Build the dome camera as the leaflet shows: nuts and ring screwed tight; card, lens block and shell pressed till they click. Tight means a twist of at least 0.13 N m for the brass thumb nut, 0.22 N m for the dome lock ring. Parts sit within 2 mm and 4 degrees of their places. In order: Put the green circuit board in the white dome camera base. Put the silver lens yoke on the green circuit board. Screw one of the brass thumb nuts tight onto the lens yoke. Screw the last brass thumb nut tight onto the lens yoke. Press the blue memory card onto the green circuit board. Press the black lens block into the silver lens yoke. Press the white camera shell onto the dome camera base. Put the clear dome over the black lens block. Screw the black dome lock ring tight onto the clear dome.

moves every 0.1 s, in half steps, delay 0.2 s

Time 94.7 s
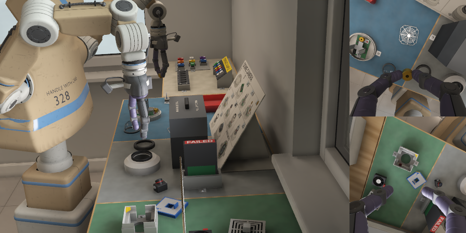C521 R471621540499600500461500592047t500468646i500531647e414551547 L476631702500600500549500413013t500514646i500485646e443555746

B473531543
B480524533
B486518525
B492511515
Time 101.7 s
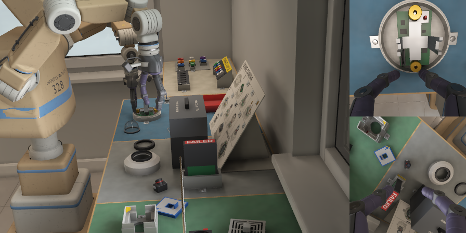C521 R476621583499600500443500582047t500468646i500531647e419551579 L443682746500600499501499400028t500524646i500479647e423588789

L559496481
L547496530t500501500
L520496557i500509498
L468498548
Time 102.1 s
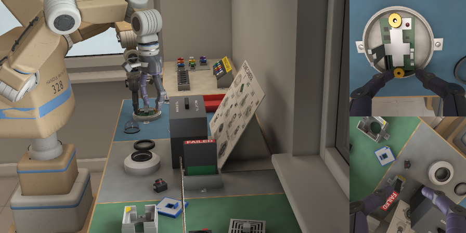C521 R476621583499600500443500582047t500468646i500531647e419551580 L449682739500600500502500400033t500521646i500471648e429588782

L436496515i500502499e473500525
L441500473t500495499e511492487
L479498441t500493499
L529498448t500498500i500499500
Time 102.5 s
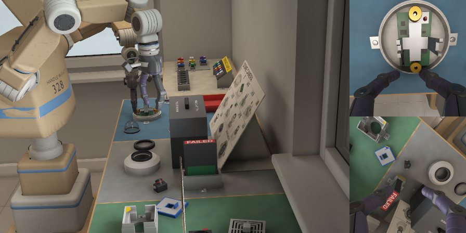C521 R476621583499600500443500582047t500468646i500531647e419551579 L443682746500600500501500400028t500524646i500480646e423588789

L560496483
L547498532
L522498555i500508499
L468498548
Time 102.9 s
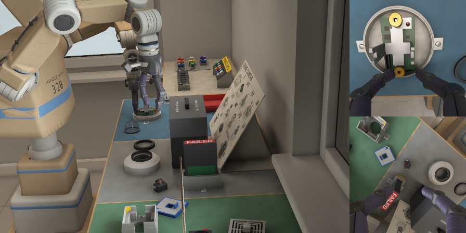C521 R476621583499600500443500582047t500468646i500531647e419551579 L449682739500600500502500400032t500521646i500472647e429587782

L436496515i500502500
L440500472
L479500441t500494498e542486453
L529498448t500499499e547488446
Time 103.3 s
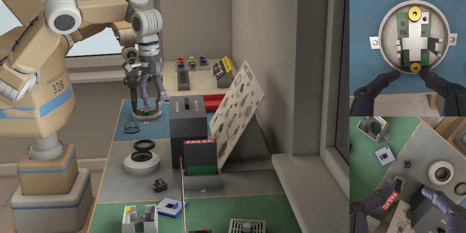C521 R476621583499600500443500582047t500468646i500531647e419551579 L443682746500600500501500400028t500524647i500479646e423588789

L559496485
L547496532
L520496557i500509498
L468498548t500500501
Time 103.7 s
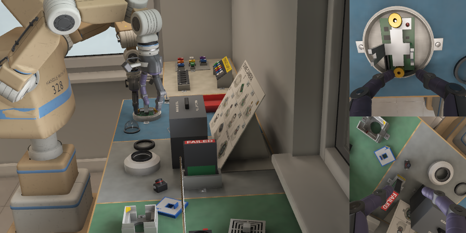C521 R476621583499600500443500582047t500468646i500531647e419551580 L449682739500600500502500400033t500521645i500472648e429587782

L436496515i500501500
L442500471
L479500441t500494499e544492453
L530498451t500499499e546488448
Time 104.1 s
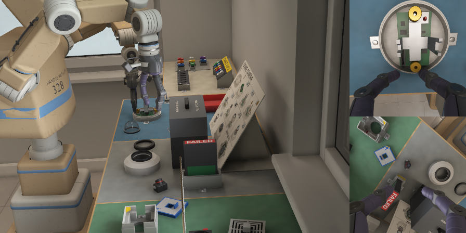C521 R476621583499600500443500582047t500468646i500531647e419551579 L443682746500600499501499400028t500524647i500479647e422588789

L559498485
L547498532
L520496557i500509498
L468498548
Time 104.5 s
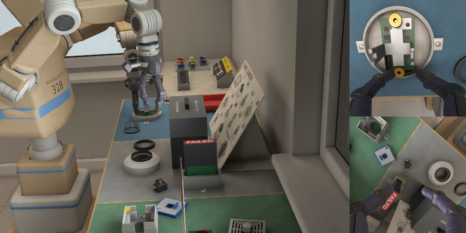C521 R476621583499600500443500582047t500468646i500531647e419551580 L449682739500600500502500400033t500521646i500472648e429587781

L437496513i500502499
L442500471
L481500441t500495499i500499500
L529498448e547486446
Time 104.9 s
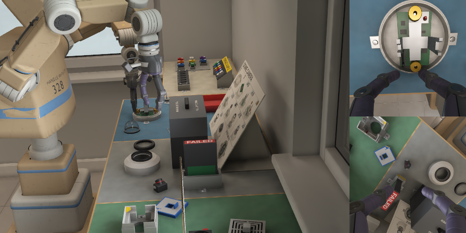C521 R476621583499600500443500582047t500468646i500531647e419551579 L443682746500600499501499400027t500524646i500480646e423588789

L558496483t500499500e527494467
L547496532e493500508
L520500557t500501500i500508499
L467500550
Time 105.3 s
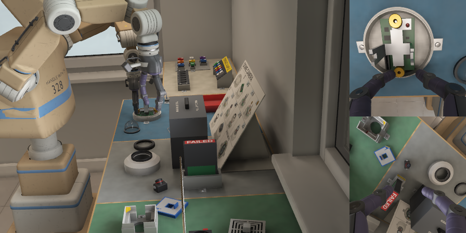C521 R476621583499600500443500582047t500468646i500531647e419551580 L449682739500600500502500400032t500521646i500473647e429586781

L436496515i500502500
L442498471t500495499
L480500439
L529498448t500498500
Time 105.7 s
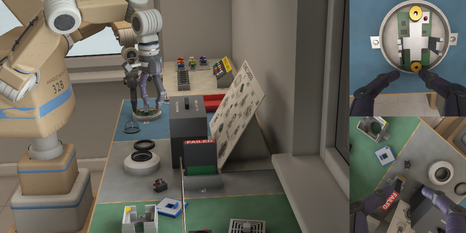C521 R476621583499600500443500582047t500468646i500531647e419551579 L443682746500600500501500400028t500524646i500479646e423587789

L560498483
L547496532
L524498556e468500534
L470500549t500501500
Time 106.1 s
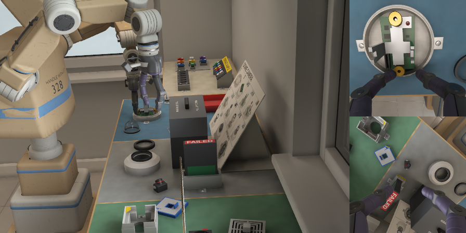C521 R476621583499600500443500582047t500468646i500531647e419551579 L449682739500600500502500400031t500521646i500473647e429587782

L437496513
L440500472t500497500
L479500441t500495499
L529498448t500498500
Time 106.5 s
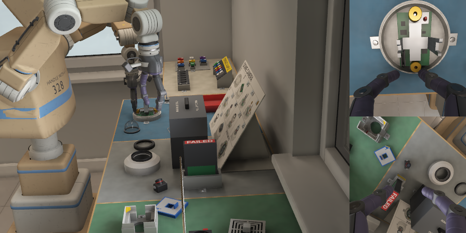C521 R476621583499600500443500582047t500468646i500531647e419551579 L443682746500600500501500400028t500524646i500479647e423587789

L557496480
L537496514
L513500525t500501500
L491502522i500507499
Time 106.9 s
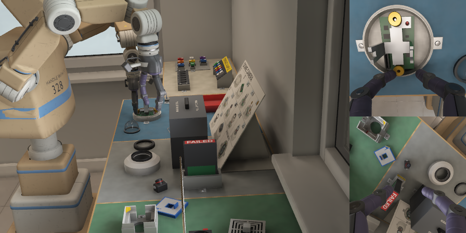C521 R476621583499600500443500582047t500468646i500531647e419551580 L449682739500600500502500400032t500521646i500473647e429587781

Li500503500
L496496501i500501500
Li500499500
L499496504
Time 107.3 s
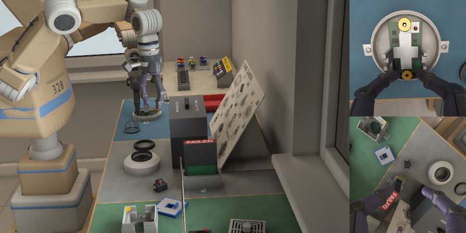C521 R476621583499600500443500582047t500468646i500531647e419551580 L448682742500600500501500400025t500522646i500480647e427587784

L507496519
L509496532
L478496524e479496519
L444498505
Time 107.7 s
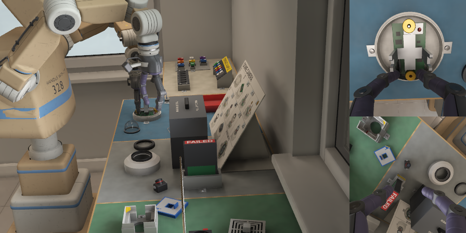C521 R476621583499600500443500582047t500468646i500531647e419551580 L449682745500600500501500400027t500522646i500479647e426588786

L445502470t500494499
L479502441
L530498451t500499500
L558496483
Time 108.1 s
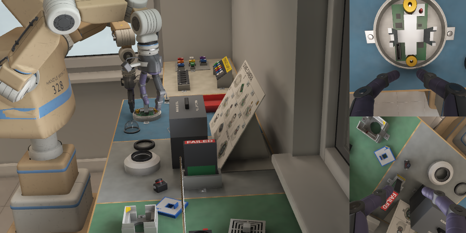C521 R476620583499600500443500582047t500468646i500531647e419551580 L442682743501600500501500400026t500522646i500479647e423587788

L547496530
L520498557i500507499
L467500550
L436496515e474500523
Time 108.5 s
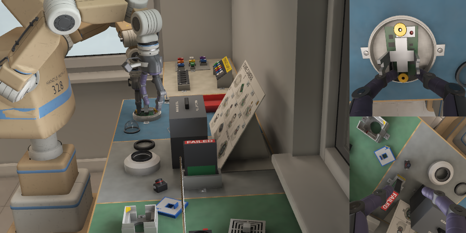C521 R476621583499600500443500582047t500468646i500531647e419551580 L451682742500600500501500400028t500521646i500477647e428587782

L442500471e511490485
L482502440t500497499i500499500e545490451
L529498448t500499500i500499500
L560496483
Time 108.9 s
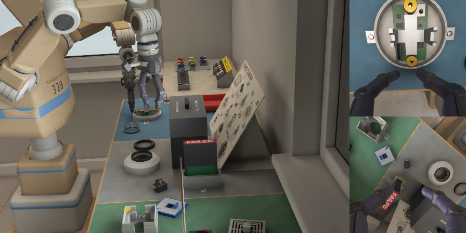C521 R476621583499600500443500582047t500468646i500531647e419551579 L442682742501600500501500400026t500522646i500479646e423587788

L547498532
L519500559i500506500
L467498550i500504500
L436496515i500502500
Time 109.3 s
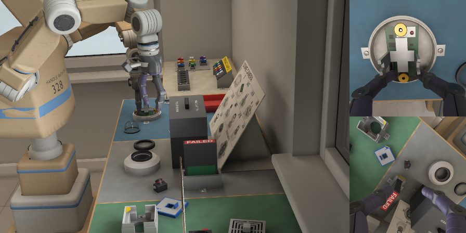C521 R476621583499600500443500582047t500468646i500531647e419551579 L451682742500600500501500400028t500521646i500477647e429586782

L442500471
L482502440t500497499
L529498448t500499500e547488446
L560496483
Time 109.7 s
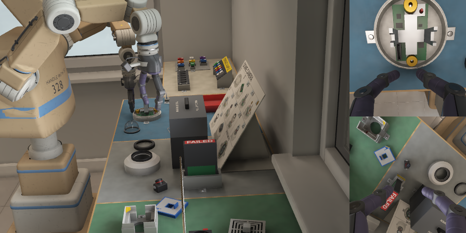C521 R476620583499600500443500582047t500468646i500531647e419551579 L442682743501600500501500400026t500522646i500479647e423587788

L547496532
L523498558
L469500551
L437496513
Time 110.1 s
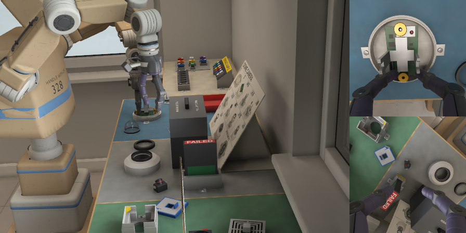C521 R476621583499600500443500582047t500468646i500531647e419551580 L450682742500600500501500400027t500521646i500477647e429586782

L444500472
L479502441t500497499
L529498448
L558496483e528494465
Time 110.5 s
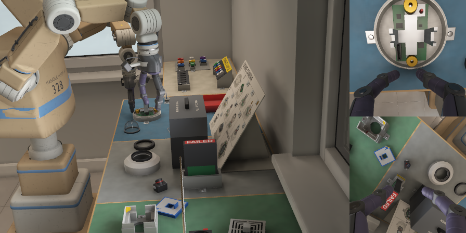C521 R476620583499600500443500582047t500468646i500531647e419551579 L442682743501600500501499400026t500521646i500479647e423587788

L547496532t500501500e494496504
L525498559
L469500551
L437496513
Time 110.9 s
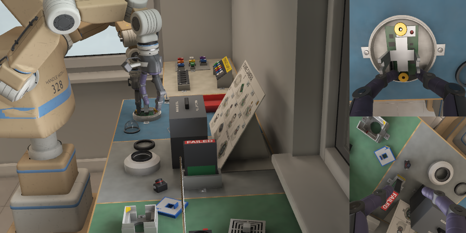C521 R476621583499600500443500582047t500468646i500531647e419551579 L450682743500600500501500400027t500521646i500478647e429586782

L442500471t500497500
L479502441
L529498448
L556498482
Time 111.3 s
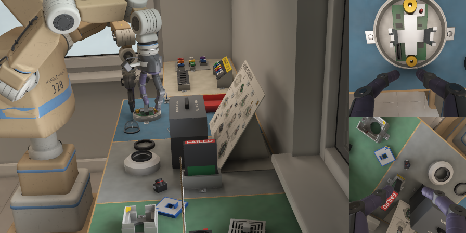C521 R476620583499600500443500582047t500468646i500531647e419551579 L442682743501600499501499400026t500522646i500479647e424587788

L543496530e494500504
L530496558e469502532
L490502549t500501500e465504537
L476496524
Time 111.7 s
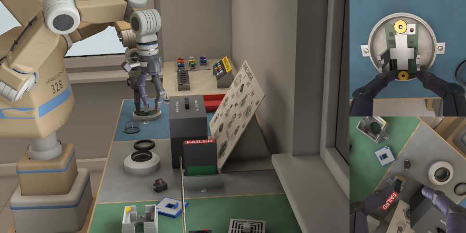C521 R476621583499600500443500582047t500468646i500531647e419551579 L450682742500600500502500400027t500521646i500477647e428586782

L468498509t500497499
L468500502502496501500t500494499
L492502487502476501500t500494499
L515502471501454503500
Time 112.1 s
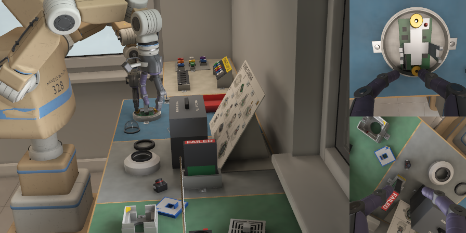C521 R476621583499600500443500582047t500468646i500531647e419551579 L446682747501600499502499400028t500524646i500479647e423586788

L517502474501436503500
L504504487502432501500
L495500496501456498500t500502501
L494498498501484498500
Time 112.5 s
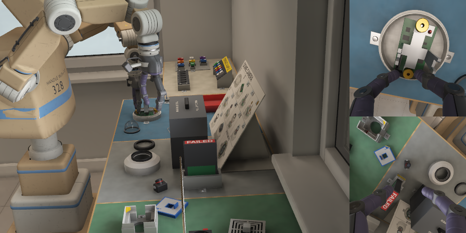C521 R476621583499600500443500582047t500468646i500531647e419551580 L448683743499600500536500407023t500519645i500479647e426587785

hold
Lt500501500
Lt500494500i500505500
L498496499t500494500
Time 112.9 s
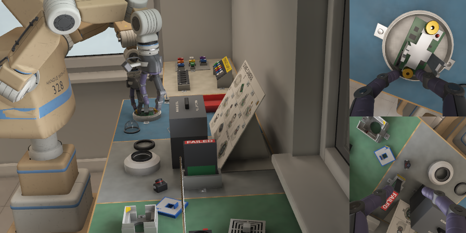C521 R476621583499600500443500582047t500468646i500531647e419551580 L448683743500600500548500412025t500521646i500479647e427588785

Li500505500
Lt500497500i500505500
Lt500500499i500506500
Lt500491497i500511496
Lt500477489i500530484
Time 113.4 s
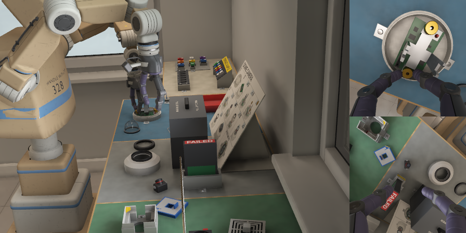C521 R476621583499600500443500582047t500468646i500531647e419551580 L448683743500600500548500412016t500517646i500484648e427587785

Lt500466479i500544467
L498498499500502500500t500466478i500545465
L498502499500518500500t500474483i500540471
L498502499500536500500t500473483i500541470
L498502499500548500500t500473482i500541469e503494497
